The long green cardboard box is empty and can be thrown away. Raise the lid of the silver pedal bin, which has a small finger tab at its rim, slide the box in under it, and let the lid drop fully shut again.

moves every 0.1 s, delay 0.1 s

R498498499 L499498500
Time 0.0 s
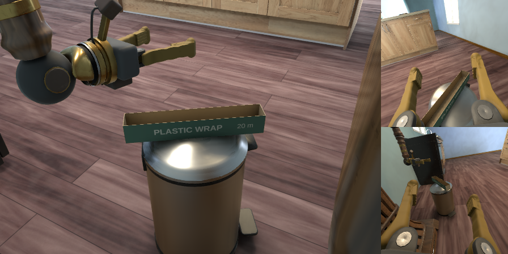C537 R629551363410507544542541581100e685481297 L491554388569507572572493431100e443476349

R499499499 E490498
E465495
E432490
L499498499 E405486
E396484
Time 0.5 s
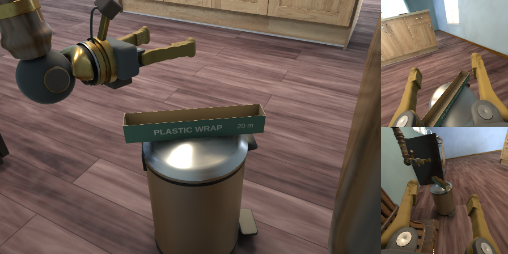C537 R629551363410507544542541581100e685481297 L491554388569507572572493431100e443476349

E408486
E438491
hold
hold
hold
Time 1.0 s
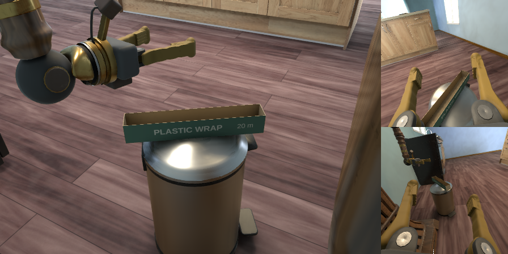C537 R629551363410507544542541581100e685481297 L491554388569507572572493431100e444476349

hold
hold
hold
L499501500500501501480
L499504502499503503500
L498511506498506507500
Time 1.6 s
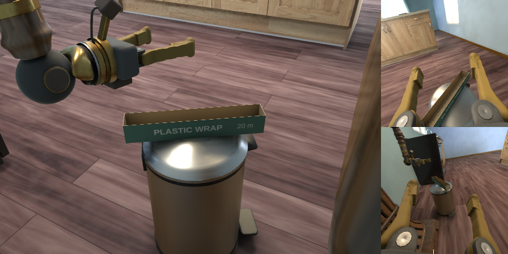C537 R629551363410507544542541581100e685481297 L491555388570508571572494430080e443476349

L498516509497510511500
L498521511496513514500
L498523513496514516500
L497525514495514517500e512498517
L496527514495514517500e518499523
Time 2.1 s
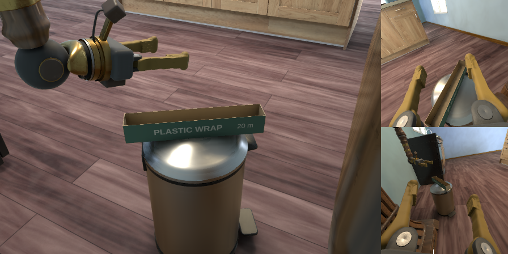C537 R629551363410507544542541581100e685481297 L490564393578525558559502420080e445475352

L495528514495515518500e522501528
L494528513495515518500
L488529510494515517500
L482530507493514517500
L474532504493514517500
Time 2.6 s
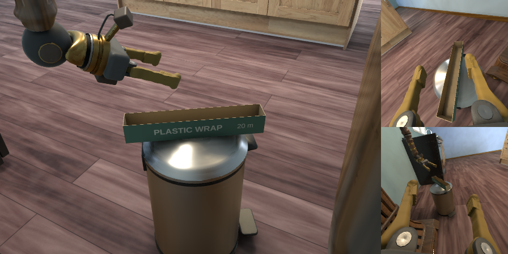C537 R629551363410507544543541581100e685481297 L487576398579548538540507409080e453476362

L469532503493514517500
L466533501493514517500
L465533501492514517500
L467531501493513517500
L469528501493512516500
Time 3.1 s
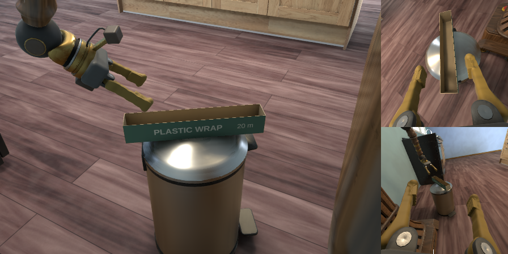C537 R629551363410507544543541581100e685481297 L473589399571568517520503402080e463485369

L476522500495510512500
L483515499497507509500
L490508499
hold
hold
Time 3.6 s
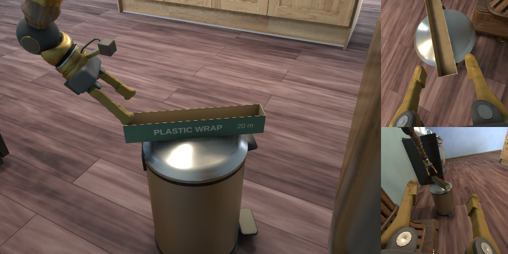C537 R629551363410507544543541581100e685481297 L466596399564577507510500401080e466492370

hold
L500499499
hold
L501501499
L503505499
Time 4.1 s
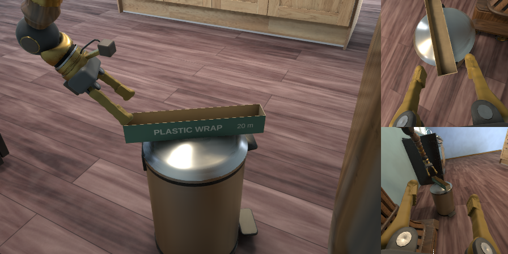C537 R629551363410507544542541581100e685481297 L466596399564577507510500401080e467492370

L506513500499500500500
L510522500
L513528500
L513531499
L512527499
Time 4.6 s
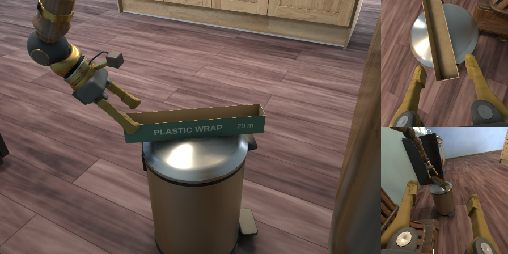C537 R629551363410507544542541581100e685481297 L470605400564577506510499401080e470502368

L509521498
L506512498
hold
hold
hold
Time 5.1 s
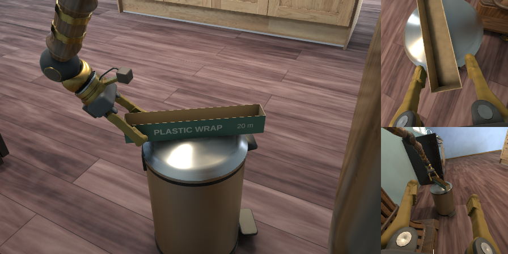C537 R629551363410507544542541581100e685481297 L472611400564577506510499401080e472508366

L500499498500500500465
hold
hold
hold
hold
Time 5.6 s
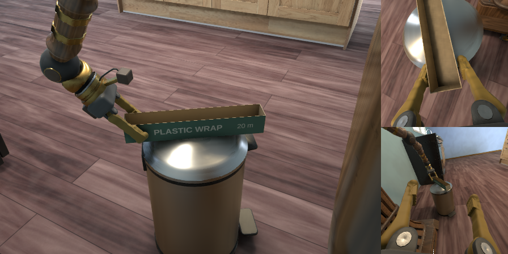C537 R629551363410507544542541581100e685481297 L472611400564577506510499401047e472509366

hold
hold
hold
hold
hold
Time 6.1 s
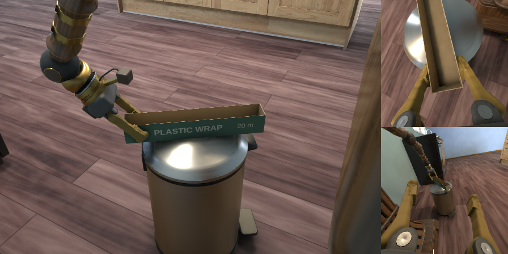C537 R629551363410507544542541581100e685481297 L472611400564577506510499401047e472509366

L501497498
hold
hold
hold
hold
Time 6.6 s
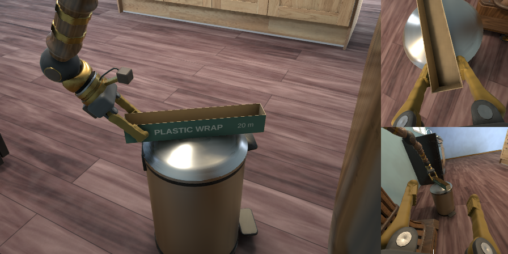C537 R629551363410507544542541581100e685481297 L472611400564577506510499401047e472508366

L500493499
L502488501500499501500
L510483505499497502500
L520480509498494504500
L534483516495490506500
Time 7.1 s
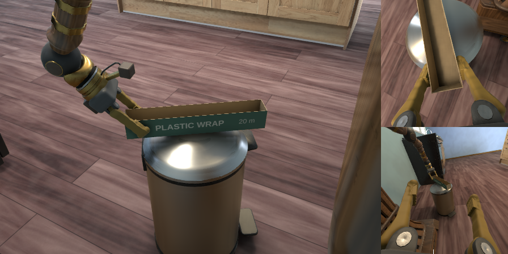C537 R629551363410507544542541581100e685481297 L475607401562578507513499401047e472500371

L546487522493486508500e530464529
L555491527492483509500e541471529
L559494530491482510500
L560495530491482510500
L560495530491481511500
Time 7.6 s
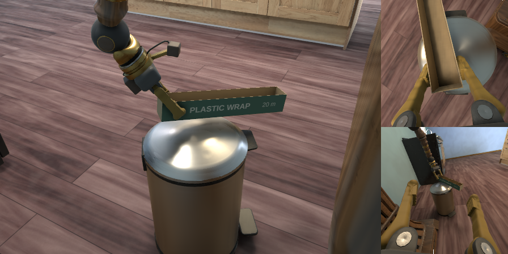C537 R629551363410507544543541581100e685481297 L496604412550586510535491407047e485486382

L561495530491481511500
L560495530491481511500
L560495530492481511500
L560496529492481510500
L560497526493481510500
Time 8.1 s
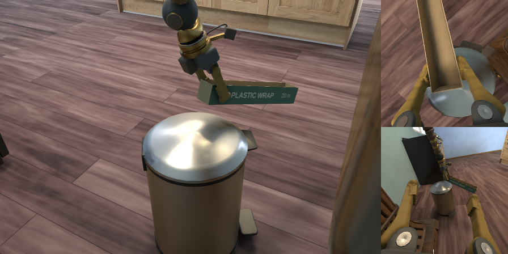C537 R629551363410507544543541581100e685481297 L520602426533594509560487421047e510481387

L558501520494481510500
L555510509498481509500
L552519497503481509500
L547530483508481508500
L543536474511482508500
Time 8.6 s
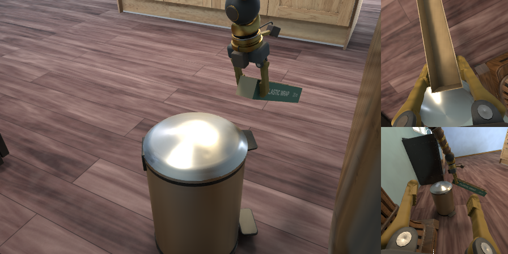C537 R629551363410507544543541581100e685481297 L542608430518597514580494440047e536487383

L538539467512483508500
L534539465512483508500
L526535466513482507500
L517531469514482504500
L504524475515481500500
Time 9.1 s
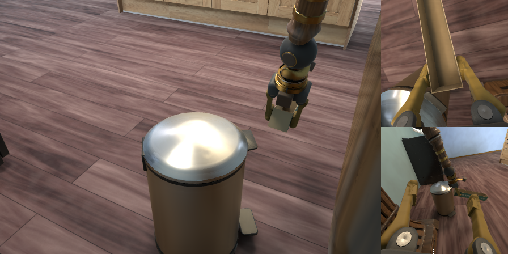C537 R629551363410507544543541581100e685481297 L558625420501595532592512462047e547501374

L494519480516481497500
L488515485516481495500
L486514487516481495500
L486514487516480494500
L486514486515480494500
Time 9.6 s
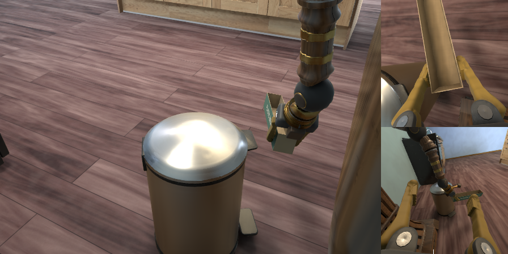C537 R629551363410507544542541581100e685481297 L555633414494586551599512491047e541512370

L486514486515480495500e499538470
L486514485515481495500
L486514486514481495500
L488512486513483496500
L489509489511486497500
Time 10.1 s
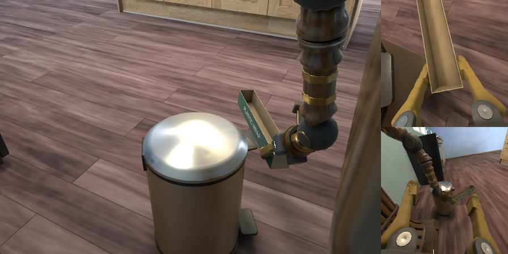C537 R629551363410507544542541581100e685481297 L551640409484575564598504520047e541525359

L492504490508490498500
L494500493
hold
L497496497501499500500
L498496498
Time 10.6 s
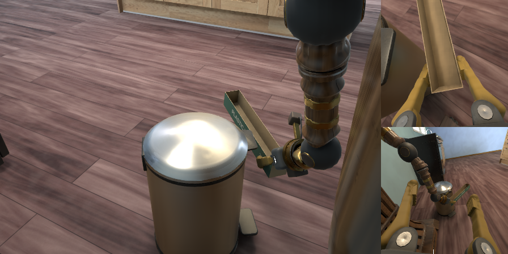C537 R629551363410507544542541581100e685481297 L549642407479571567596501528047e540531353

hold
hold
hold
L495495497501501500500
L490495496502502500500
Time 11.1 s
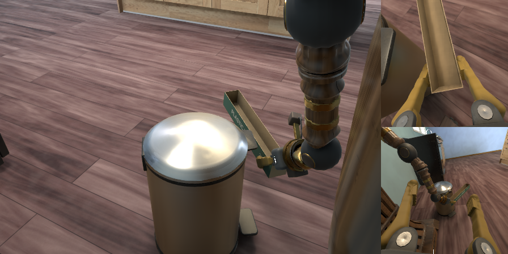C537 R629551363410507544542541581100e685481297 L549642407479571568596501529047e540532352

L483493496505504500500
L478490496506505500500
L479482497505505501500
L484474498503504501500e497478527
L491466499499503500500e495468536
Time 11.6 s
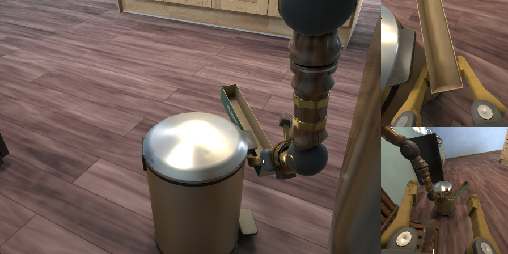C537 R629551363410507544542541581100e685481297 L542638406483566573597500523047e539527359

L495460499497502499500e489461541
L497454499495502499500e481455544
L495449499494503499500e471452544
L492445498492503499500e458450542
L490441498491504498500e446448538
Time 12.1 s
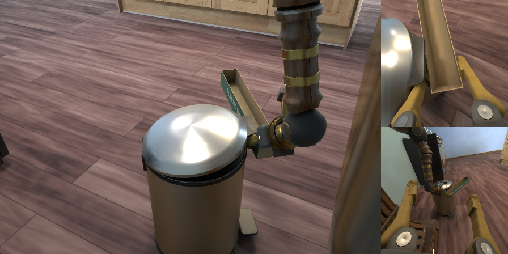C537 R629551363410507544542541581100e685481297 L540621405486571569598500519047e530508377

L486439498490504498500e435449531
L483439499490504498500e433447524
L478440499490504499500e439447516
L473443498490504499500e447445510
L466446497491503499500
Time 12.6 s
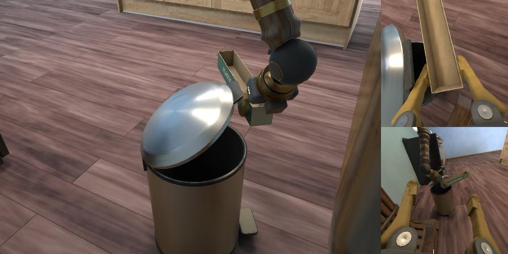C537 R629551363410507544542541581100e685481297 L533597404492581559599499515047e504486386

L460449495491503499500
L456453495491503500500
L453456494492503500500
L450460494492502500500e450455479
L447464493492502500500e452458474
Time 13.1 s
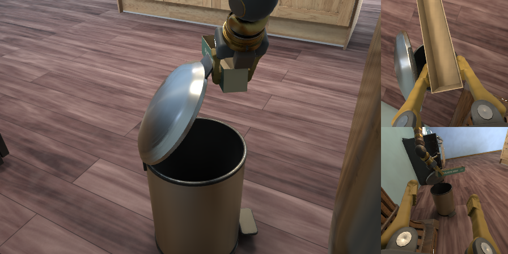C537 R629551363410507544542541581100e685481297 L516577402495587549599500510046e479464381

L445468493492502500500e457458471
L444471492492502500500e472456474
L444475493492502500500e487456479
L444479494492502500500e499458485
L448483495493502501500
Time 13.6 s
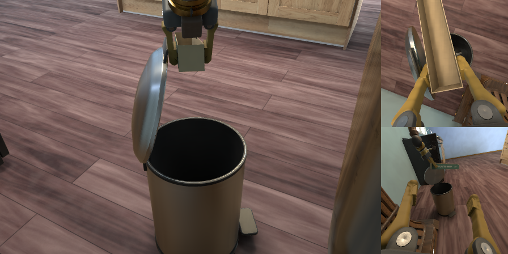C537 R629551363410507544542541581100e685481297 L495567399499592538600499507047e463447367

L454487496494502501500
L465491497496501501500
L475494497497501501500
hold
L492497498
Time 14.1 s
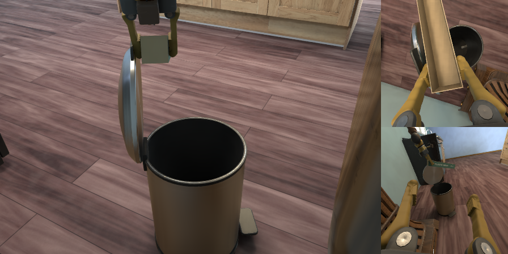C537 R629551363410507544542541581100e685481297 L483564398499595532600499504047e462440363

hold
L497498499
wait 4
L497499498
hold
hold
hold
L500500494499501501500
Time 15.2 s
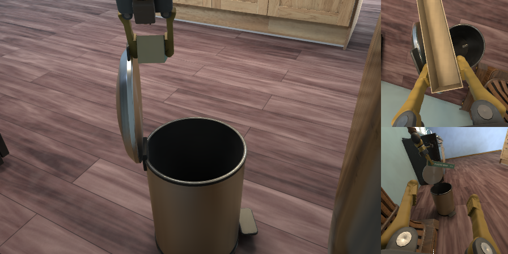C537 R629551363410507544542541581100e685481297 L482564398499595532600500505047e462440363

L504502488497503501500
L511506476493506502500
L518511465489509503500
L520518454485512503500
L519525448483513504500
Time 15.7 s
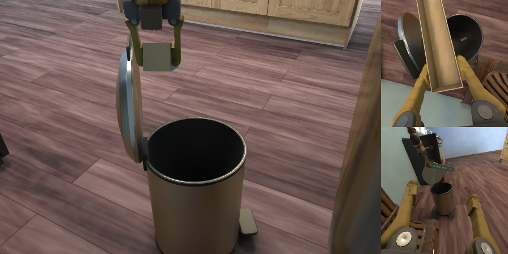C537 R629551363410507544543541581100e685481297 L487567389498598522600503496047e468440368

L514532445481514504500
L509538448481514504500
L504543460482513504500
L502548475483512505500
L501552494484512505500
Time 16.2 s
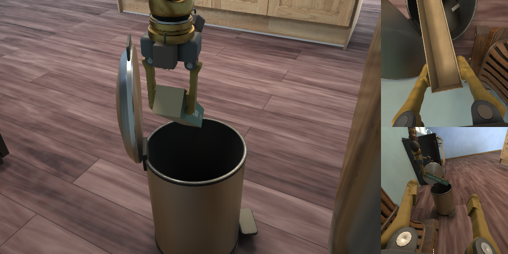C537 R629551363410507544543541581100e685481297 L492583371494600497597505476047e482454380

L501555509485512506500
L501557520486511506500
L502558525486511506500e601575504
L502559527487511506500e587583491
L503559527488512506500e569588479
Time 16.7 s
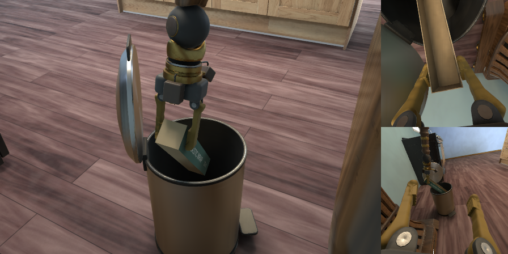C537 R629551363410507544543541581100e685481297 L492607379484596478592506460047e516479388

L502559524490511505500e546589470
L503559520493511504500e524587464
L502559513497510502500
L500558507501508501500
L498550502504506500500
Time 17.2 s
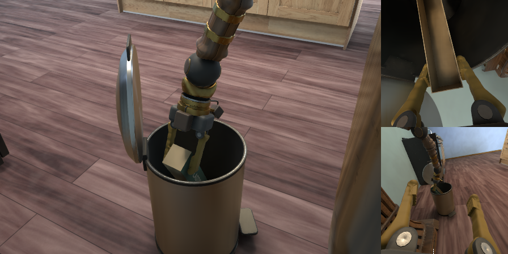C537 R629551363410507544543541581100e685481297 L493632386476592471585505447047e525512375

L497540499504504500500
L497526498
L497515498
L498506498
hold
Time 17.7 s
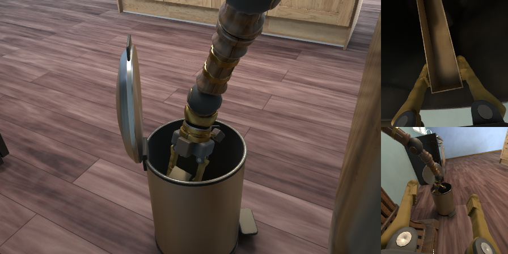C537 R629551363410507544542541581100e685481297 L492644386474593474583507444047e520526365

hold
hold
hold
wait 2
L500496499
hold
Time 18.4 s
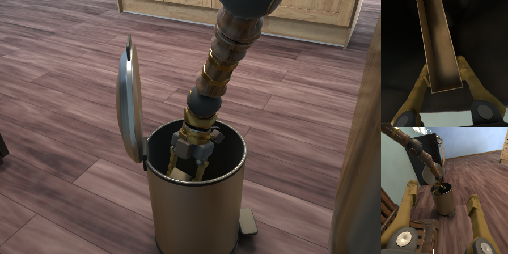C537 R629551363410507544542541581100e685481297 L492644386475593474583507444047e519526365

hold
hold
L500496497500500500517
hold
hold
hold
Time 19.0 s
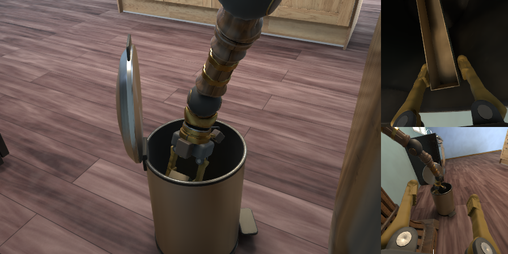C537 R629551363410507544542541581100e685481297 L492644387474593474583507444064e519526365

L500495498501500499500
L500490498
L501483499503499498500
L503471499504499497500
L504459498506498496500
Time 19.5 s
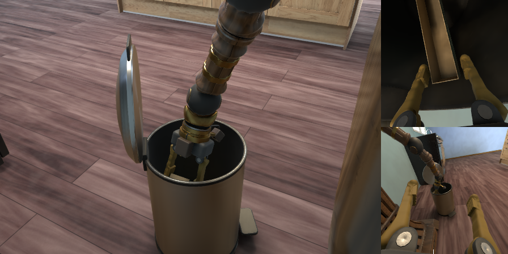C537 R629551363410507544542541581100e685481297 L493642387476594476583507445064e523520370

L505447497507497495500
L506439495508496494500
L504436489507496493500
L499436483505497494500
L492440474503498495500
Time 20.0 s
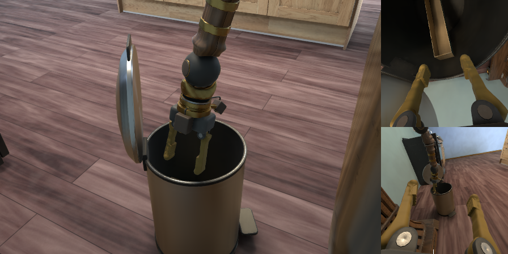C537 R629551363410507544542541581100e685481297 L495620386484598486586507449064e516489386

L485444465502498496460
L479448459501498496460
L476449456500499496460
L475450455499499496460
L474450454499499497473
